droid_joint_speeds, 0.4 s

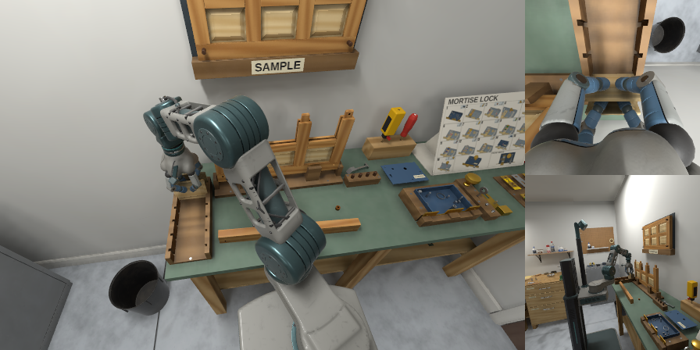R joints -22 -17 26 92 0 62 -5, 538 327 51, 0 0 -100, 71 70 0, 22, tips 0 -19 157, 20 0 156, 0 22 157, -22 0 157. Torso joints 556. Base. Head -9 49. Camera 18 152 655, 65 -10 -75, -15 -99 0

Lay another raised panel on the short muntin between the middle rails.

[-0.01, 0.02, -0.09, -0.14, 0.00, 0.23, -0.01, 0.95, 0.000, 0.000, 0.000, 0.000, 0.000, 0.000, 0.000, 0.000, 0.000, 0.000, 0.000, 0.000, 0.000, 0.000, 0.000, 0.000, 0.00, 0.00]
